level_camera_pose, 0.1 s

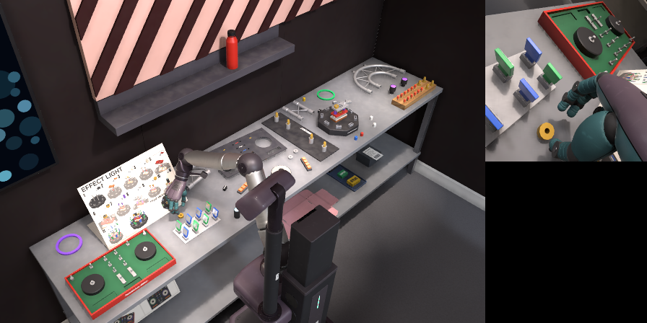R -291 1525 1396, -1 100 -1, -47 -1 -88, 37, tips 15 21 124, 24 73 126, 6 73 126, -10 41 66, -21 39 59. Base. Camera 1588, -1 67 75, 100 1 0
R427881599499600499453499412037t500500500i500500500m500500500r500500500l500500500 B500500500

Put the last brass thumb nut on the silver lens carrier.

R427882599500600499453499412037t500499500i500500499m500501500l500500499
